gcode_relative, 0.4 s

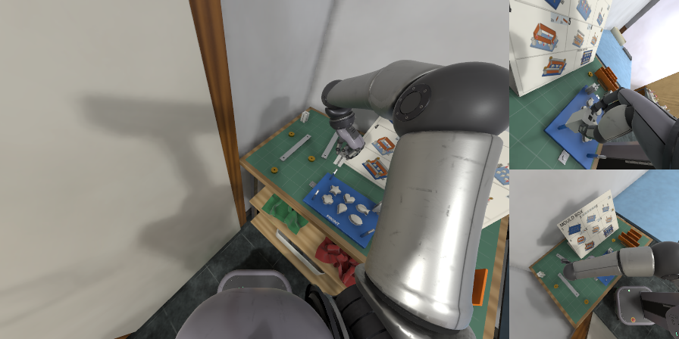R 481 -295 927, 0 -1 -100, -70 -71 0, 11, tips 12 21 104, 15 53 106, 5 38 53, -8 36 47. Base. Head 0 54. Camera 119 -2 1350, 58 0 -81, 0 -100 0

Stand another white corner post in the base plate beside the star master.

G91 G1 X2.0 Y0.9 Z-0.8 A0.0 B0.0 C0.0 S0.0
M100 (base) -15.3 -3.0 0.0
